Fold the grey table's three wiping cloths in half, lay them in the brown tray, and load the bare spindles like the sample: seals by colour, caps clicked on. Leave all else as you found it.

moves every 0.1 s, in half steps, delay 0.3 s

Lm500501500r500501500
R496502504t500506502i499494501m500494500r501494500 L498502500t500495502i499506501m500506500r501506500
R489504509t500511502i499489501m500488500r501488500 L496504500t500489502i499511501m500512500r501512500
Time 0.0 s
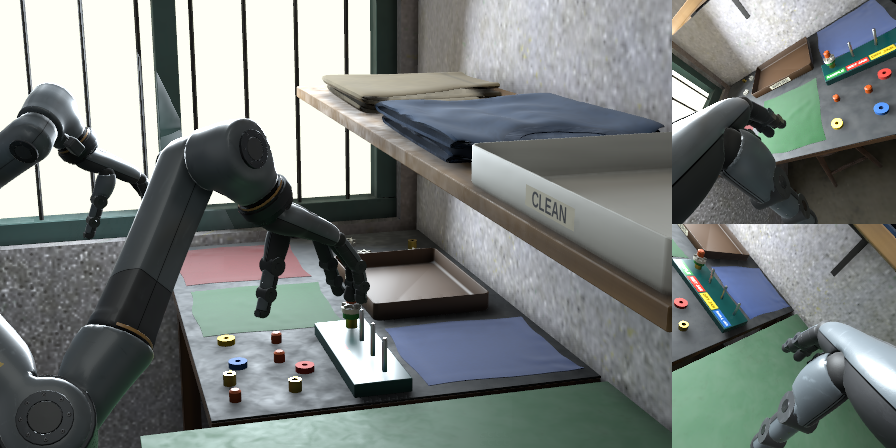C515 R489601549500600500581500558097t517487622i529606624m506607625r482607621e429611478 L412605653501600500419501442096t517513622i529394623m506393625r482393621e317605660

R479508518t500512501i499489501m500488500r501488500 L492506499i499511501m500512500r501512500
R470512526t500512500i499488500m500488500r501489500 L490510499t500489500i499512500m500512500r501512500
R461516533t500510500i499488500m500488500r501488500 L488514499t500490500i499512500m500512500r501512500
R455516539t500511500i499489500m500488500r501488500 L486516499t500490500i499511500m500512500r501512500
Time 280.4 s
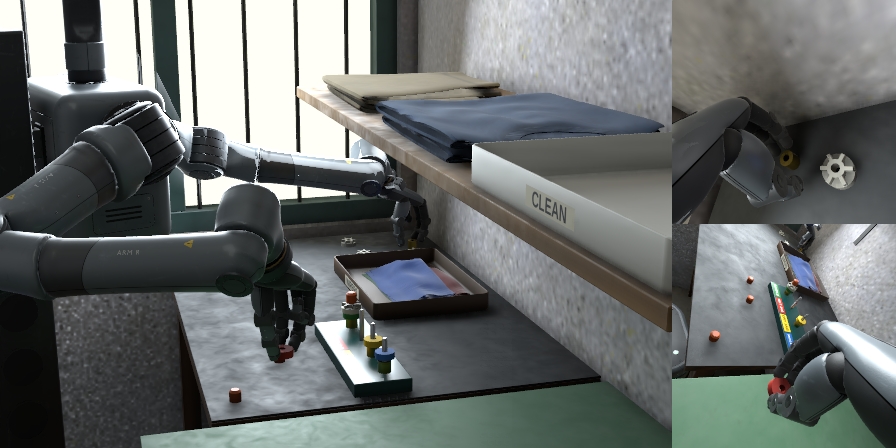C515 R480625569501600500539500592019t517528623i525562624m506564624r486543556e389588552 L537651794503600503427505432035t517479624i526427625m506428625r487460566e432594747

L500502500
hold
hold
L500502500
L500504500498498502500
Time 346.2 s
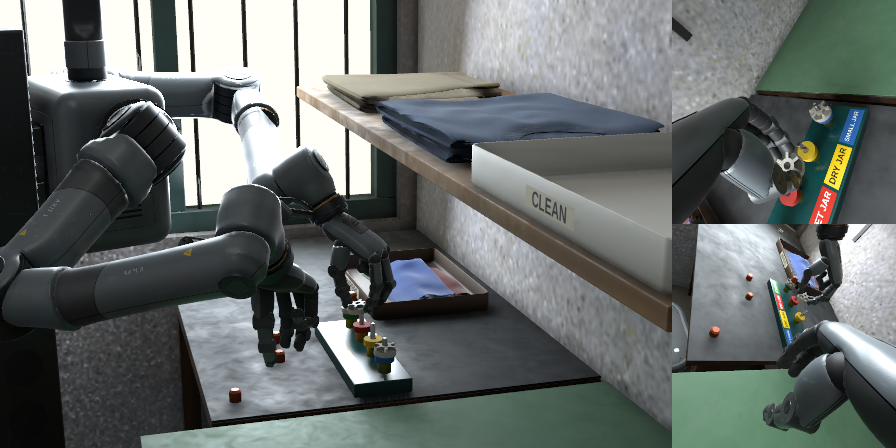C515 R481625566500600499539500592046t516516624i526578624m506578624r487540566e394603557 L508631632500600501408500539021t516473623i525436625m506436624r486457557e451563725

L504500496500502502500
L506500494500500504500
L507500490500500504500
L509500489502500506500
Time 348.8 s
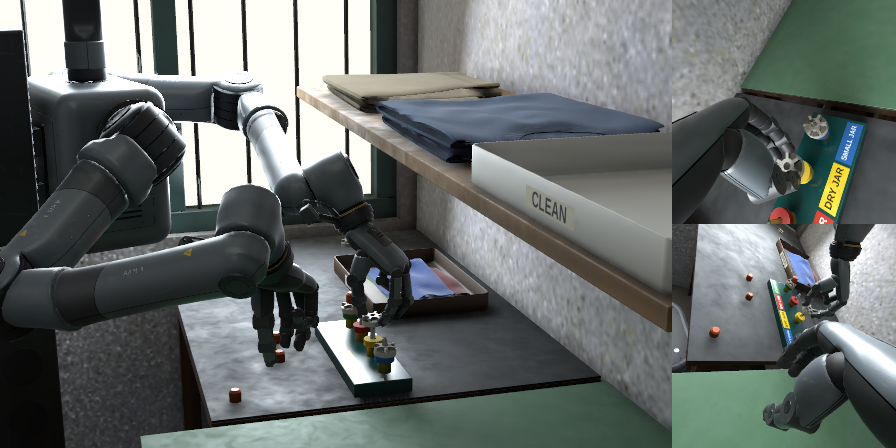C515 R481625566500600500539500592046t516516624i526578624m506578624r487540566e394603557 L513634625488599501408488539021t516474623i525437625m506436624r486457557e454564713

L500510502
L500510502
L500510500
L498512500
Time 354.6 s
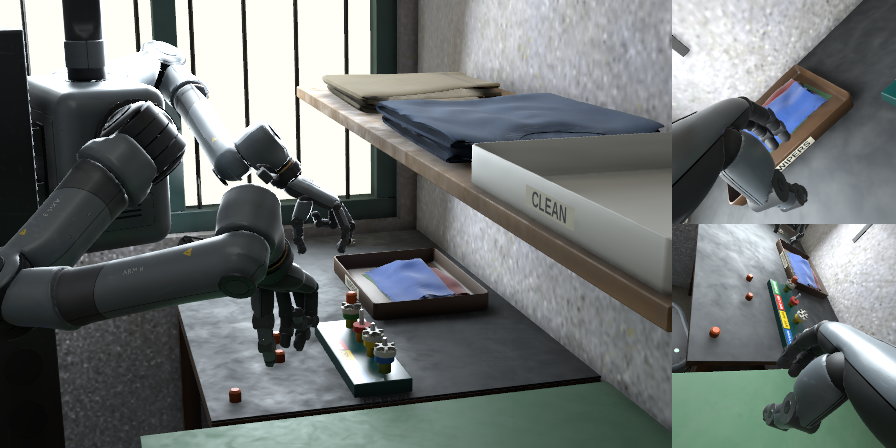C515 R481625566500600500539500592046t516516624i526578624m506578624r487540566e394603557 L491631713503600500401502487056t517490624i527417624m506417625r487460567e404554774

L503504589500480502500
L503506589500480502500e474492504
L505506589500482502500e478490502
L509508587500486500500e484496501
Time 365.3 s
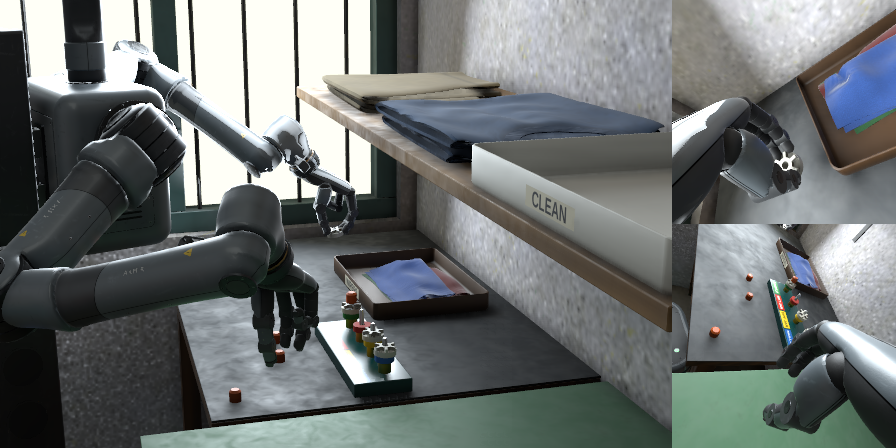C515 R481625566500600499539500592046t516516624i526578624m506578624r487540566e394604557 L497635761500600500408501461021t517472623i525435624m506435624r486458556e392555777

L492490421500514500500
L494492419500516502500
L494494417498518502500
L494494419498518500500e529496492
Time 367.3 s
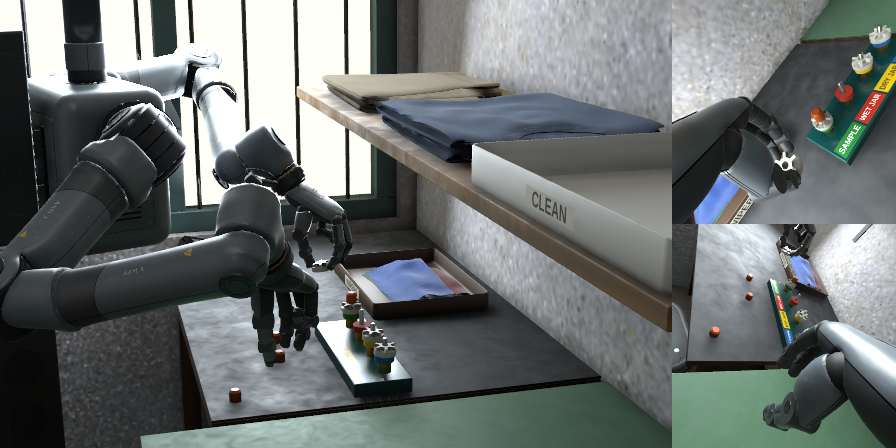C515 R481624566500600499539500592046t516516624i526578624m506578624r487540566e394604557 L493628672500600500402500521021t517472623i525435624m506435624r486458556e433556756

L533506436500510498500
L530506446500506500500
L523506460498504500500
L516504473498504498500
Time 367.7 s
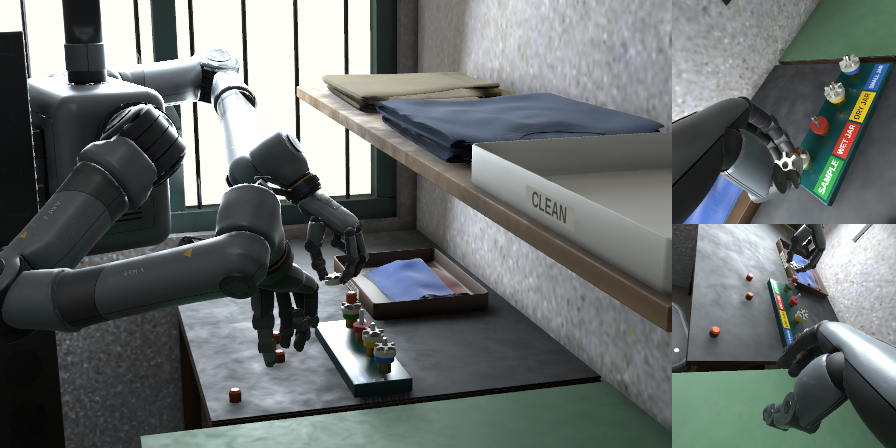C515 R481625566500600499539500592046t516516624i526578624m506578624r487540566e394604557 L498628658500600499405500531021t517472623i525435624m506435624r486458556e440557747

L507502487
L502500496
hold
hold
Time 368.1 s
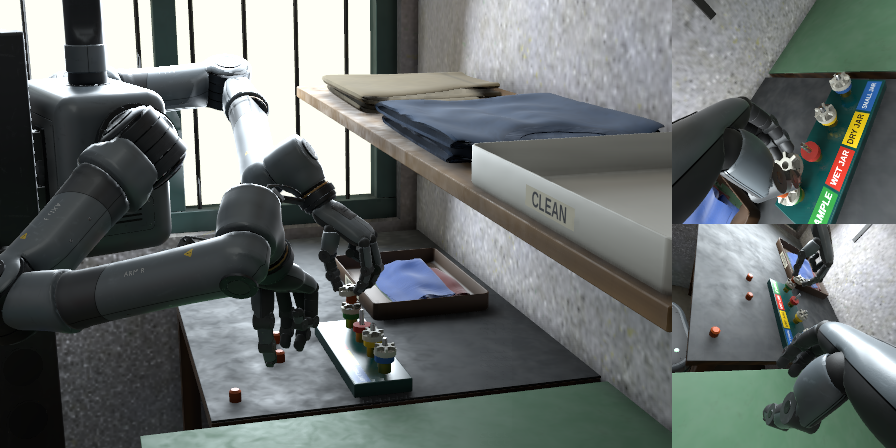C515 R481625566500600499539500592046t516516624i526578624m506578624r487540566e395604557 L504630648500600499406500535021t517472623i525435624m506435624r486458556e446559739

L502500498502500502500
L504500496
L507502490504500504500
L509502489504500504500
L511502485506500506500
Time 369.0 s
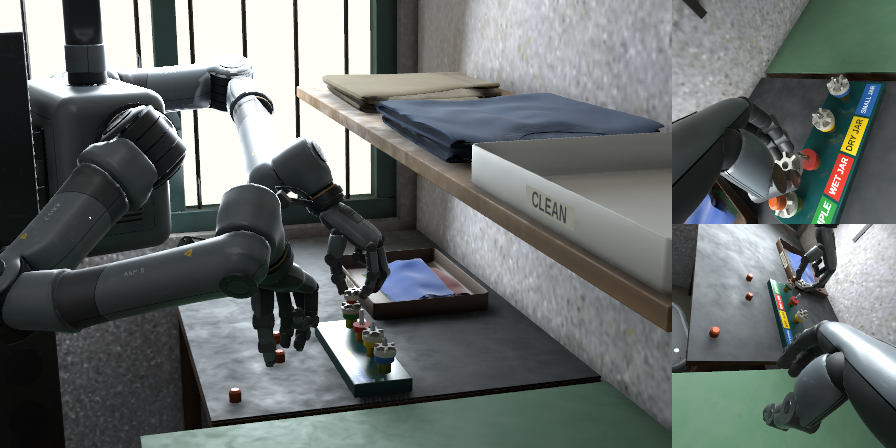C515 R481624566500600499539500592046t516516624i526578624m506578624r487540566e395604557 L506630645495600503406494535021t517472623i525435624m506435624r486458556e449558732

L505508490504500504500
L502506496
L500506500
L500504502
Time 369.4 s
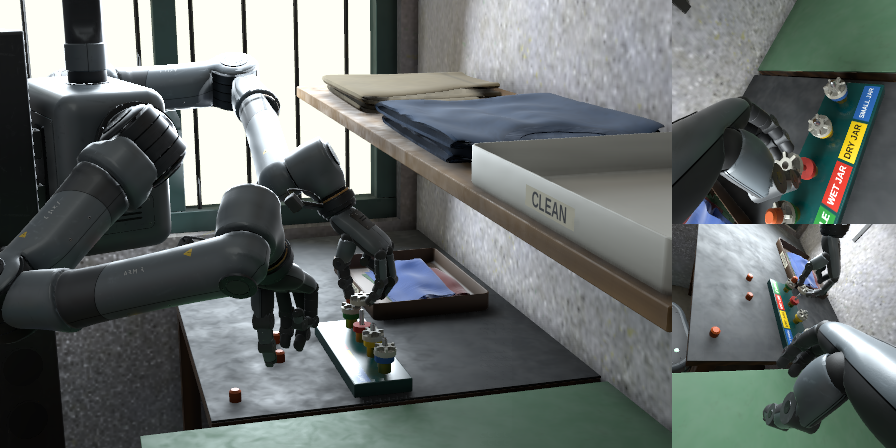C515 R481625566500600499539500592046t516516624i526578624m506578624r487540566e394604557 L508632642491599506407489534021t517472623i525435624m506435624r486458556e451557727

hold
hold
L500502500
L500502498
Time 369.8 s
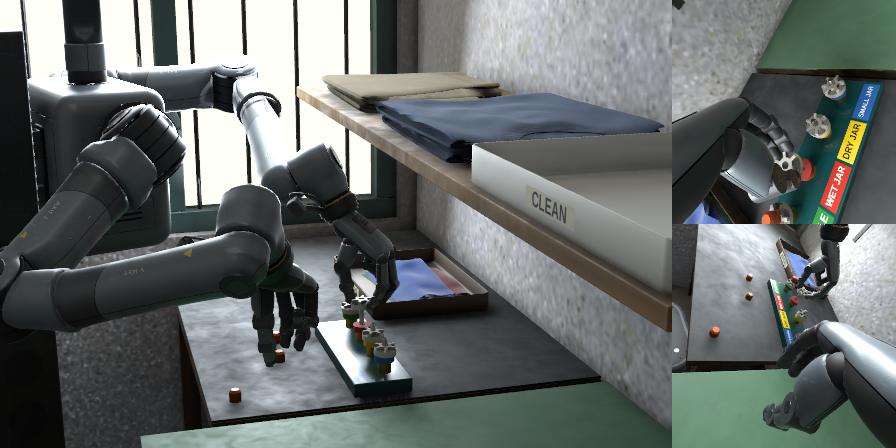C515 R481625566500600500539500592046t516516624i526578624m506578624r487540566e394604557 L509633641490599507407488534021t517472623i525435624m506435624r486458556e451557726

L500504498
L500506500498500498500
L500508500
L500508500
L500508500
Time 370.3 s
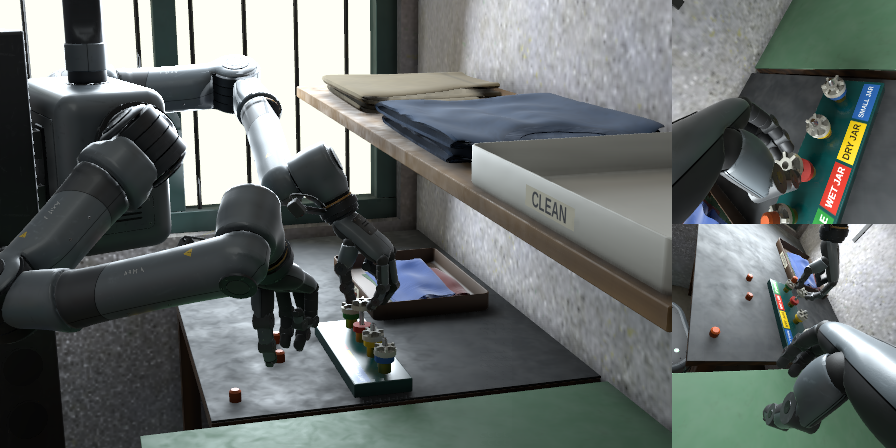C515 R481625566500600499539500592046t516516624i526578624m506578624r487540566e394604557 L509633641490599507407488534021t517472623i525435624m506435624r486458556e451558725

L500510500
L500510500
L500510500
L500510500
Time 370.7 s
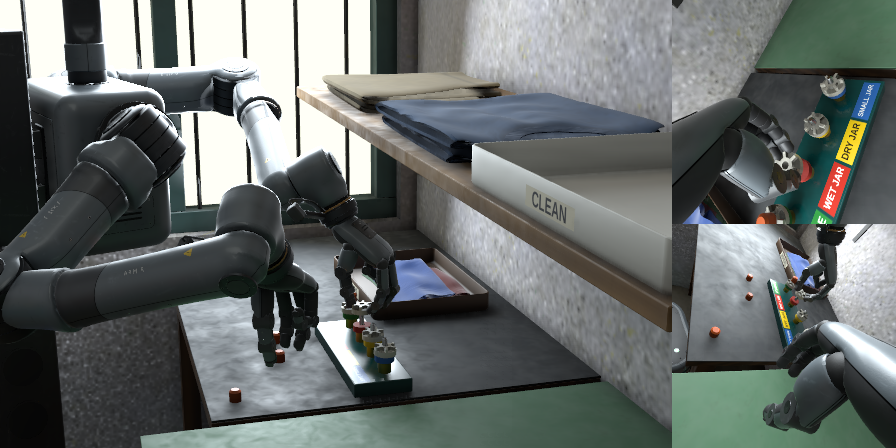C515 R481625566500600499539500592046t516516624i526578624m506578624r487540566e394604557 L509635641491599506407489534021t517473623i525435624m506435624r486458556e451560726

L500510500
L500510500
L500510500
L500510500
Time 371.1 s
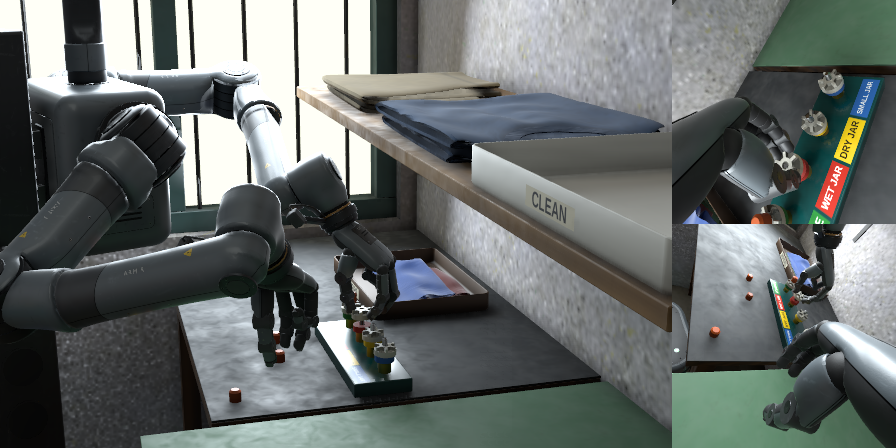C515 R481625566500600499539500592046t516516624i526578624m506578624r487540566e394604557 L509638641491599506407489534021t517473623i525435624m506435624r486458556e451561725

L500510500
L500510500
L500508500
L500510500
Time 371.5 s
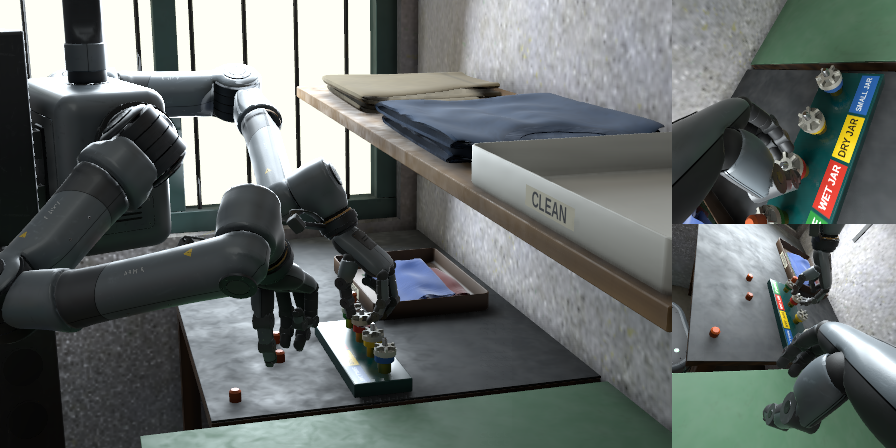C515 R481625566500600499539500592046t516516624i526578624m506578624r487540566e394604557 L509640641491599506407489534021t517473623i525435624m506435624r486458556e451562725

L500500500
hold
hold
hold
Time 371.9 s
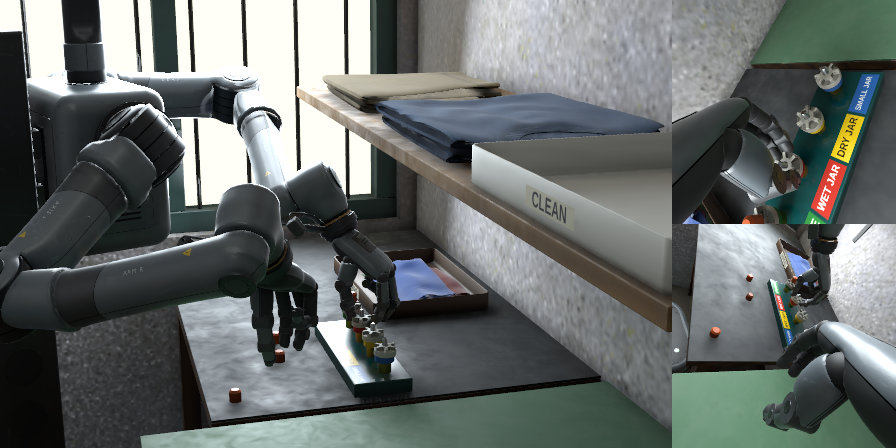C515 R480624566500600499539500592046t516516624i526578624m506578624r487540566e394604557 L509640641491599506407490534021t517473623i525436624m506435624r486458556e451563725

hold
hold
Lt501492498i500502499m500504499
Lt500499500i500501500m500501500
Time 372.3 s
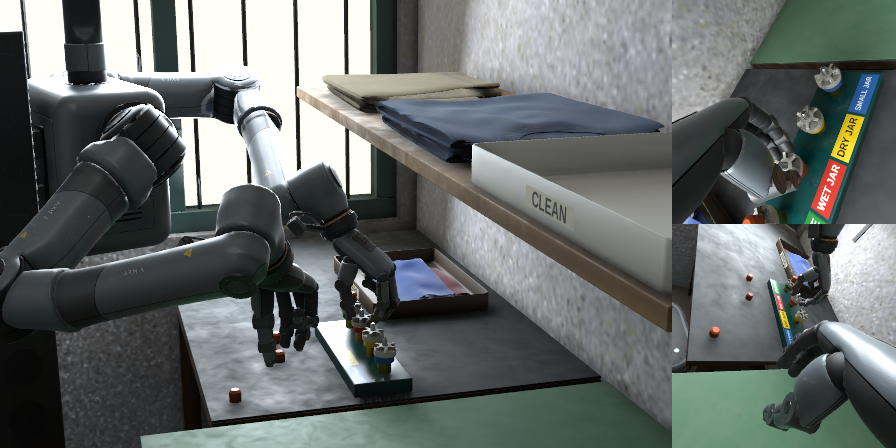C515 R481625566500600500539500592046t516516624i526578624m506578624r487540566e394604557 L509640641491599506407489534021t517473623i525436624m506435624r486458556e451563725

Lt500501500i500499500m500499500
Lt500502500i500499500m500499500
Lt500502500i500498500m500498500
Lt500503500i500497500m500497500
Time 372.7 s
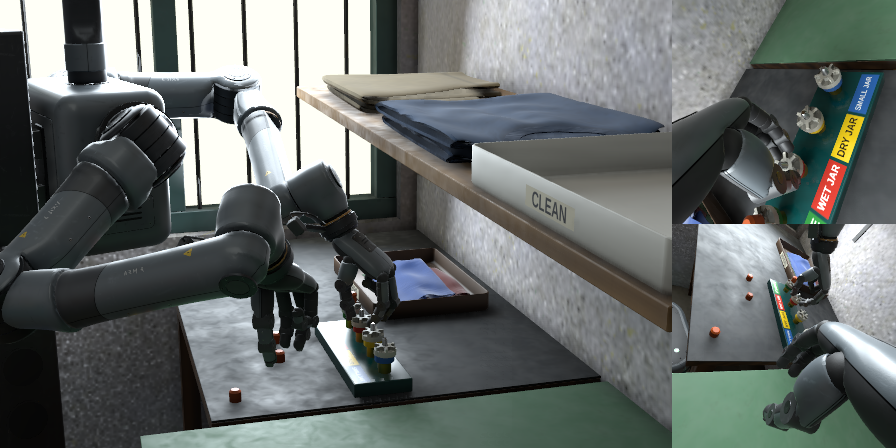C515 R481625566500600499539500592046t516516624i526578624m506578624r487540566e394604557 L509640641491599506407489534022t517473623i525435624m506435625r486458556e451563725

Lt500508500i501492500m500492500r500501503
Lt500514500i501488500m500487500r500502506
Lt500511500i501489500r500503507
Lt500505500r500501506
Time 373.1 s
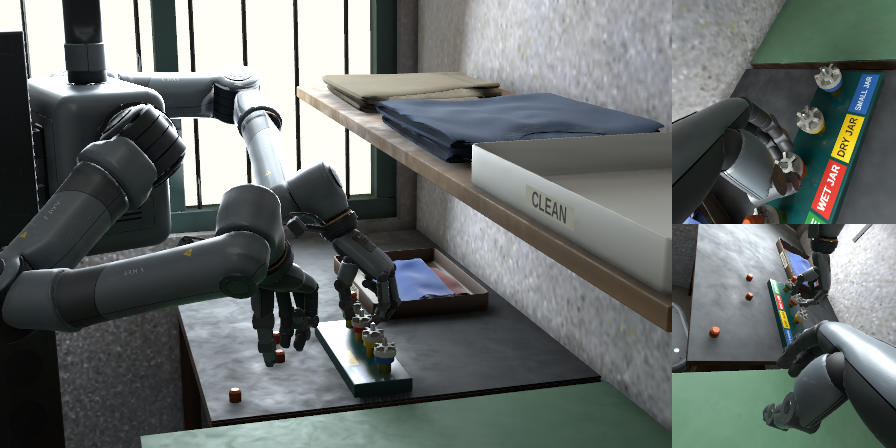C515 R481625566500600499539500592046t516516624i526578624m506578624r487540566e394604557 L509640641491599506407489534028t517476623i525432624m506432625r486458556e451563725

Lr500500505
hold
hold
hold
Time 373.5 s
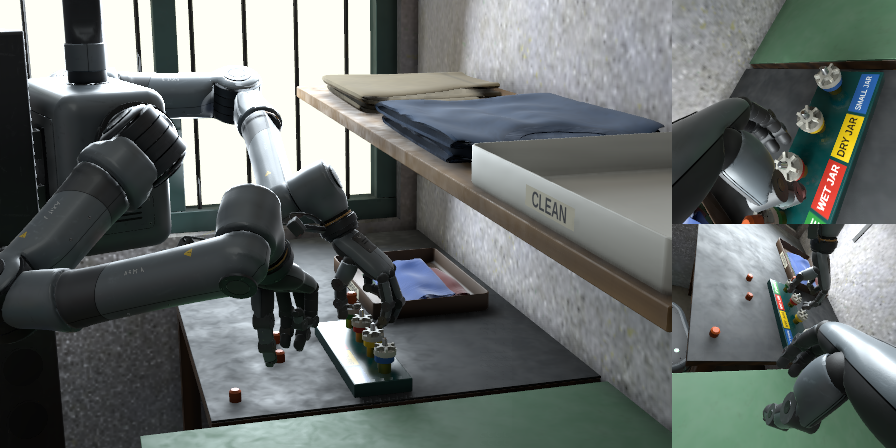C515 R481625566500600499539500592046t516516624i526578624m506578624r487540566e394604557 L509640641491599506407489534051t517487623i527421624m506420625r487460564e451563725

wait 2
L500490500t500499500i500501500m500501500
L500480500
L498468502
L494460504
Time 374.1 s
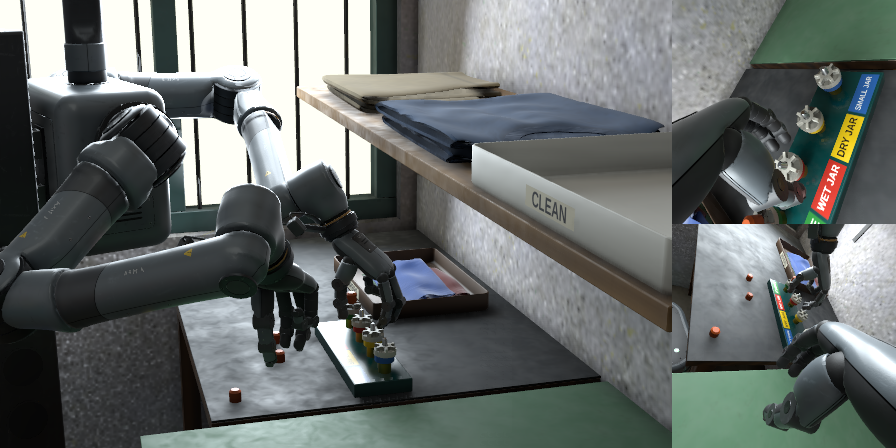C515 R481625566500600499539500592046t516516624i526578624m506578624r487540566e394604557 L509640641491599506407489534050t517487623i527420624m506420625r487460566e451562725

L481462507
L469472512498500498500
L455486517496500496500
L442496520494500496500e480494547
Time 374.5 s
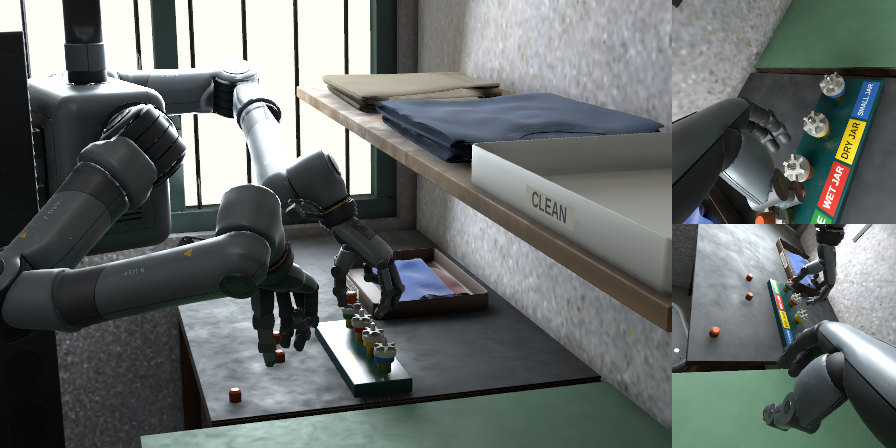C515 R481625566500600500539500592046t516516624i526578624m506578624r487540566e394604557 L508634641491599506407490534049t517486623i526421624m506421625r487460566e451559727

L438502521494500496500
L438504523496500496500
L440510521
L442516522498500498500
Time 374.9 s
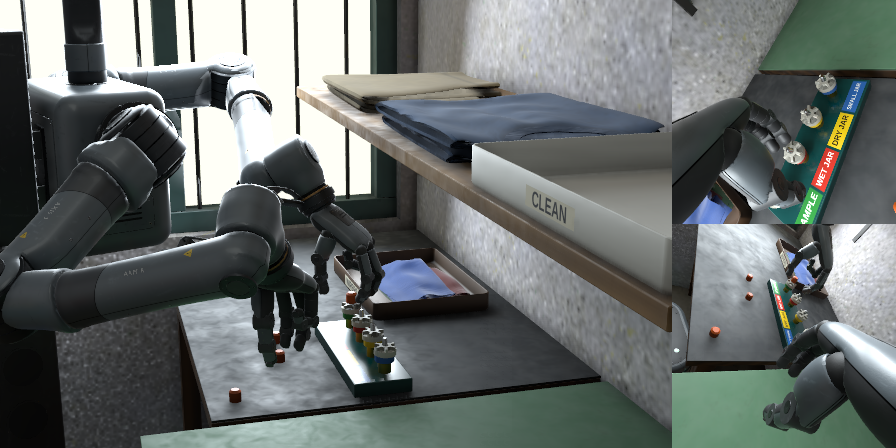C515 R481625566500600500539500592046t516516624i526578624m506578624r487540566e395605557 L498630645495600503406494535049t517486623i526421624m506421625r487460566e447557737

L444522522498500498500
L444526522498500498500
L446528522498500498500e482518527
L450530520500500498500
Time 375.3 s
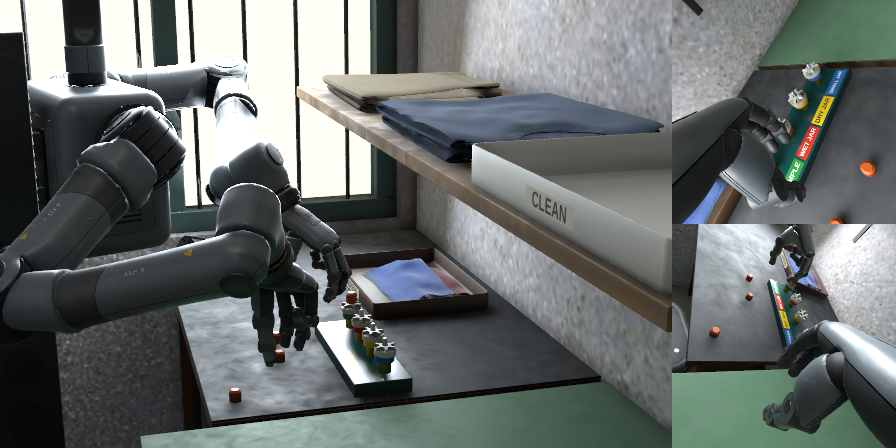C515 R481625566500600500539500592046t516516624i526578624m506578624r487540566e395604557 L485633650498600501406497535049t517486623i526421624m506421625r487460566e442560745

L463536513500500498500
L475540508
L486532505
L492524503
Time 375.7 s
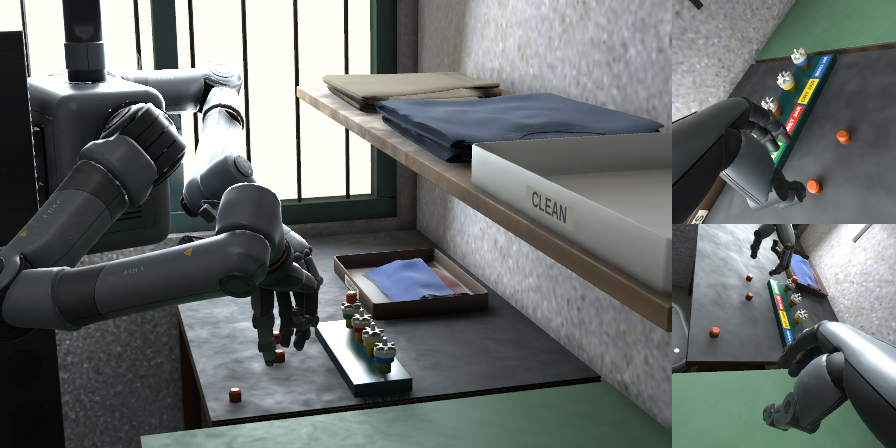C515 R481624566500600499539500592046t516516624i526578624m506578624r487540566e394603557 L475638654499600500406499535049t517486623i526421624m506421625r487460566e439564749

L496514502
hold
hold
hold
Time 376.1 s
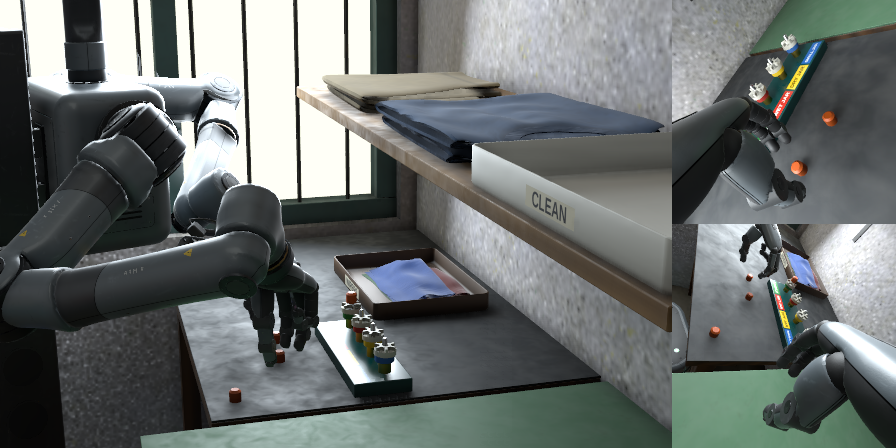C515 R481625566500600500539500592046t516516624i526578624m506578624r487540566e394604557 L471645655500600500406500534049t517486623i526421624m506421625r487460566e438569750

L502506500
L500514500
L500518500
L500518500e502508496
L500518500e502508496
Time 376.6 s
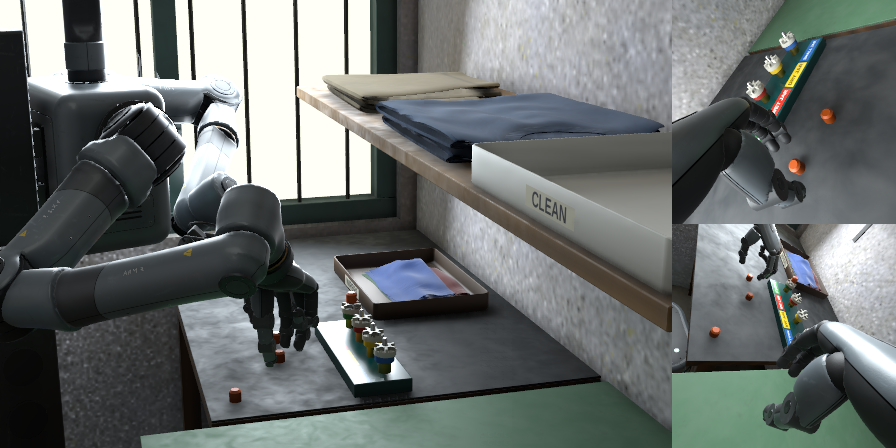C515 R481625566500600499539500592046t516516624i526578624m506578624r487540566e394604557 L471647655500600500406500534049t517486623i526421624m506421625r487460566e438570750

L500514500e502508494
L498508500
hold
hold
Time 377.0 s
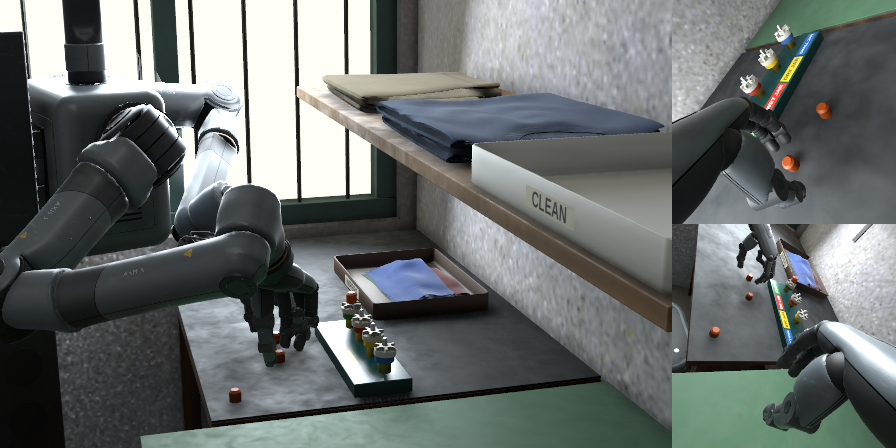C515 R481625566500600500539500592046t516516624i526578624m506578624r487540566e394604557 L471651655500600500406500534049t517486623i526421624m506421625r487460566e438573749

hold
L502502502
L500504500500498498500
L500504500
L500504500
L500504500
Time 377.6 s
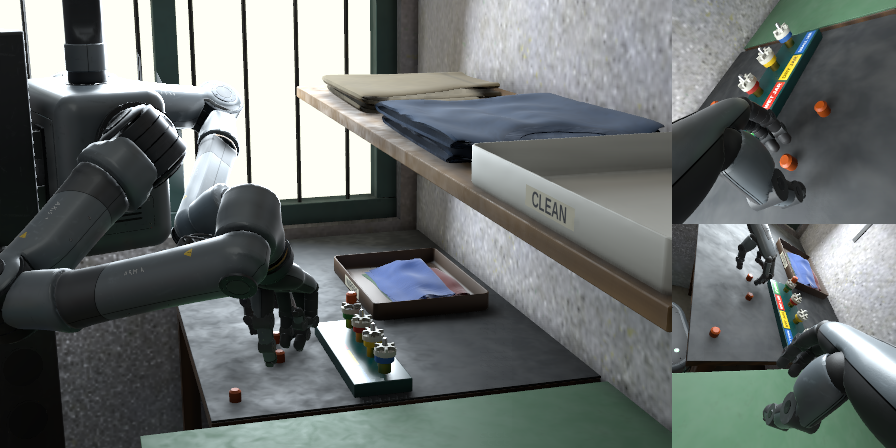C515 R481625566500600499539500592046t516516624i526578624m506578624r487540566e394604557 L471651655500600500406500534049t517486623i526421624m506421625r487460566e438574749

L500506500
hold
L500504500
L500504500
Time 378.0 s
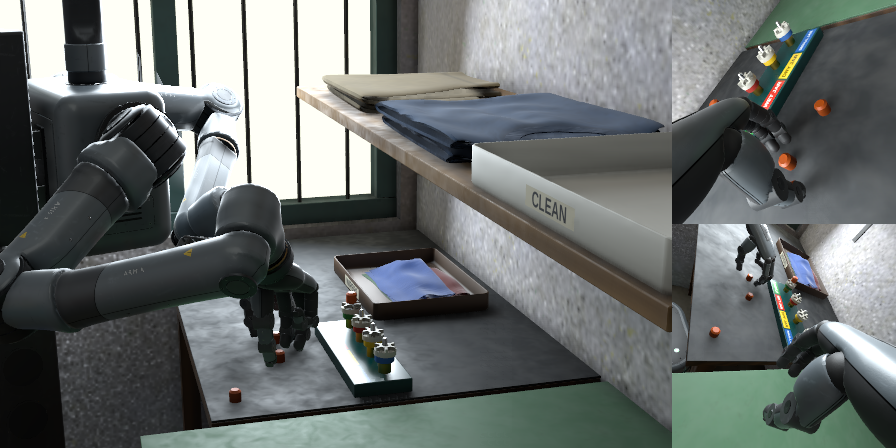C515 R481625566500600499539500592046t516516624i526578624m506578624r487540566e394604557 L471652655501600500406501534049t517486623i526421624m506421625r487460566e438574749

L500506500
L500506500
L500500500
hold
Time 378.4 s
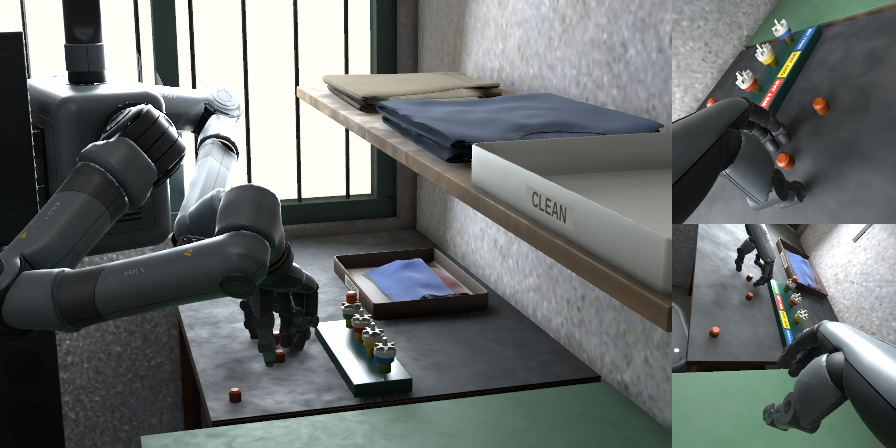C515 R481625566500600499539500592046t516516624i526578624m506578624r487540566e394604557 L471653655501600500406501534048t517486623i526421624m506421625r487460566e438575749

hold
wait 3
L498498502t500498500i500502500m500502500
L498496502t500495500i500505500m500505500
hold
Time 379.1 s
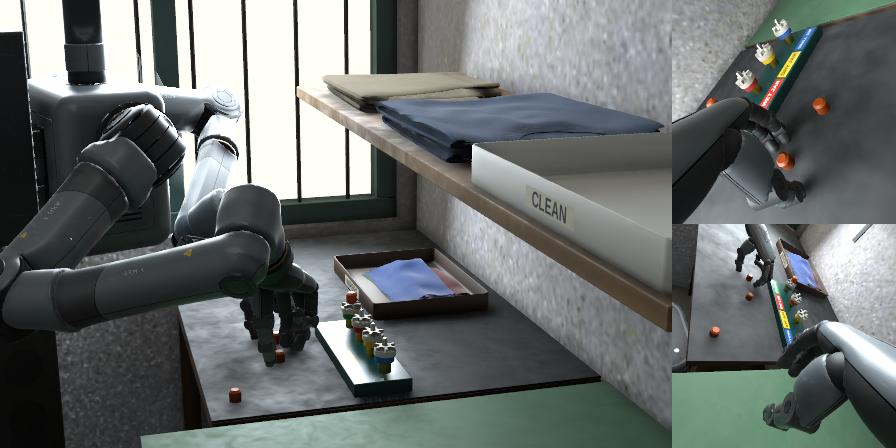C515 R481625566500600500539500592046t516516624i526578624m506578624r487540566e394604557 L471653655501600500406501534048t517486623i526421624m506421625r487460566e438575749

Lt500496500i500504500m500505500
Lt500496500i500504500m500505500
Li500504500m500505500
Lt500496500i500504500m500505500
